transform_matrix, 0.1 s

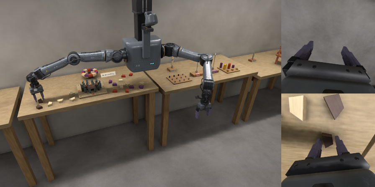R 12 -925 890, 0 0 -100, 35 -94 0, 46. L 533 340 780, 0 0 -100, 0 100 0, 94. Base. Camera 1623 -528 1782, -82 25 -51, 31 95 -2
right matrix: 0.938 0.348 0.001 0.012 0.348 -0.938 0.000 -0.925 0.001 0.001 -1.000 0.890; gripper: 0.046
left matrix: -1.000 -0.001 -0.001 0.533 -0.001 1.000 0.000 0.340 0.001 0.000 -1.000 0.780; gripper: 0.094
base: 0.000 0.000 0.000

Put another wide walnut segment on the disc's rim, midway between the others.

right matrix: 0.937 0.348 0.001 0.012 0.348 -0.937 -0.001 -0.925 0.001 0.002 -1.000 0.887
left matrix: -1.000 -0.001 -0.001 0.533 -0.001 1.000 0.000 0.339 0.001 0.000 -1.000 0.780
